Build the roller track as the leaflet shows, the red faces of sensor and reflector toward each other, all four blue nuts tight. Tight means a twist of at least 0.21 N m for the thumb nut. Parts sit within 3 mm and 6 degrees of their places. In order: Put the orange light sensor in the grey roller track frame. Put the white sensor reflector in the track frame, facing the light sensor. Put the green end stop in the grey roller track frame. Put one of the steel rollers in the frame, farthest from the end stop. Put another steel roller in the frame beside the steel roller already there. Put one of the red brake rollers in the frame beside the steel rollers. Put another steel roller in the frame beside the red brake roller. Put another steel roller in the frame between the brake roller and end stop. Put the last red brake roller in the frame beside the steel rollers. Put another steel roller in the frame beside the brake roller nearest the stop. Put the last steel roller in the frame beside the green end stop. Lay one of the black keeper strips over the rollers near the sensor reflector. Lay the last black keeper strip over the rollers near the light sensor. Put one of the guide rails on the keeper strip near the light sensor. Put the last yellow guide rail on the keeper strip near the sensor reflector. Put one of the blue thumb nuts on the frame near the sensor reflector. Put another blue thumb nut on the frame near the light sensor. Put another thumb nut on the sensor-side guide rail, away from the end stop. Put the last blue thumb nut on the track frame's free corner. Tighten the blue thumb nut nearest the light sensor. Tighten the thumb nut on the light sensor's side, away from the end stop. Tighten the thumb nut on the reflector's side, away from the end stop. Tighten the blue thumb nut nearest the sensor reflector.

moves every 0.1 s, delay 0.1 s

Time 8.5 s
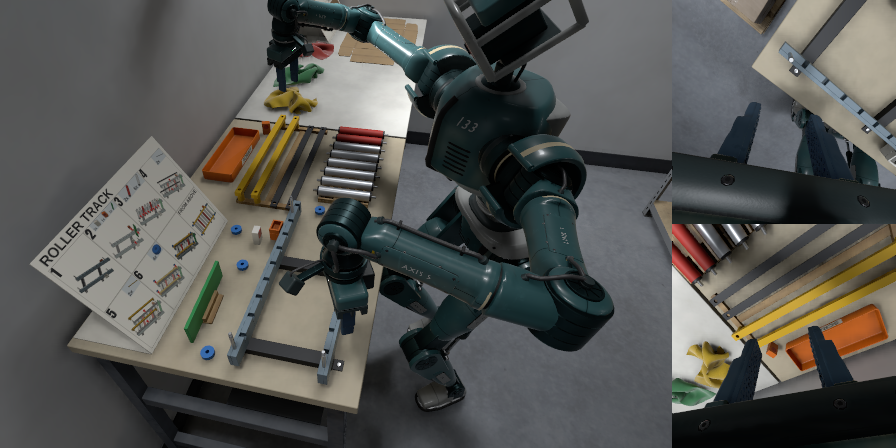C545 R469642533497599513448509415046e523614573 L503656351500600500479500598045e573615326

R486525525501512502500
R481531531502515503500
R478536536503517503500
R476538538503518504500
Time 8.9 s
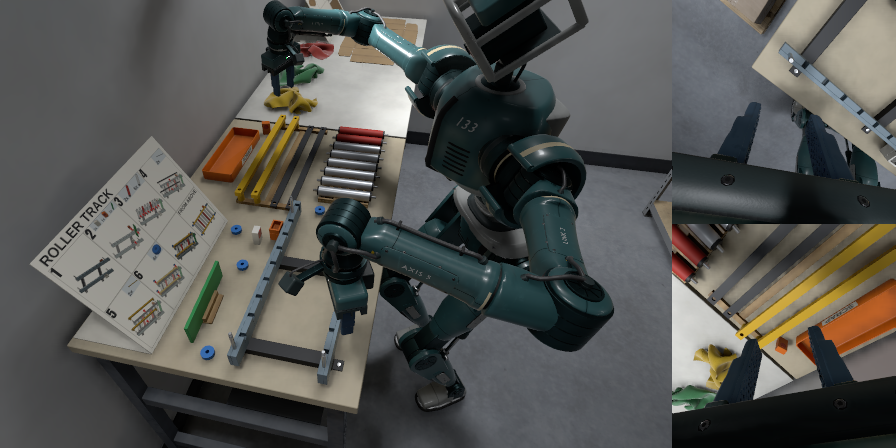C545 R462654544496599516432509427046e525619575 L503656351500600500479500598045e573615326

R476538539502518505500
R476538540502518505500
R476539540503518505500
R477538537503518506500
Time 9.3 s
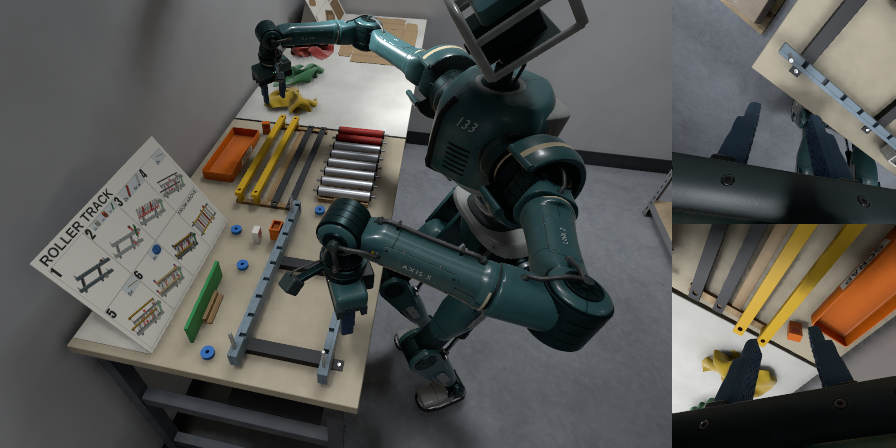C545 R453668559495598519416507445046e525622575 L503656351500600500479500598045e573615326

R478538535502516506500
R481535530502514505500
R486529523502511504500e490506493
R490522514501506503500e493504495
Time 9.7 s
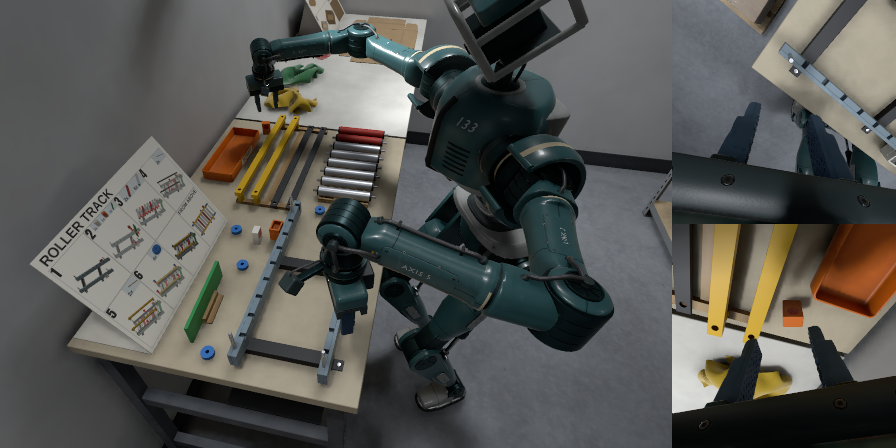C545 R444685574494597524405502468046e521626572 L503656351500600500479500598045e573615326

R495515507500503502500e496503497
R497511502
R499507500
R500505500
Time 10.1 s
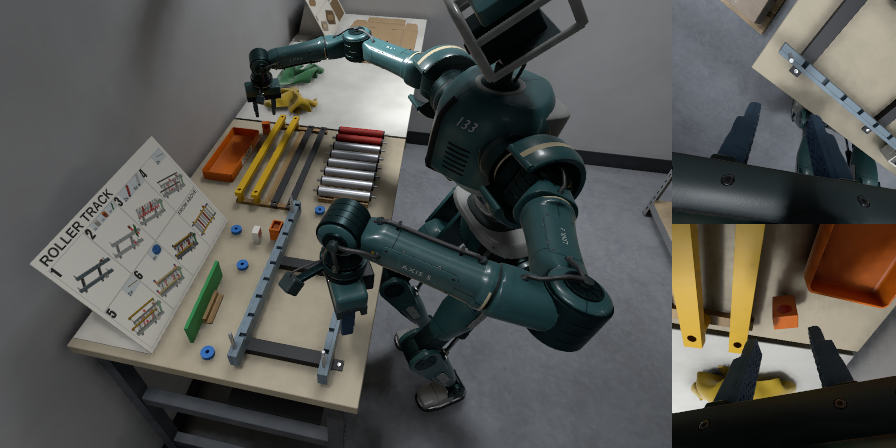C545 R441692578493597525403500474046e519628570 L503656351500600500479500598045e573615326

hold
hold
hold
R499502498500504500500
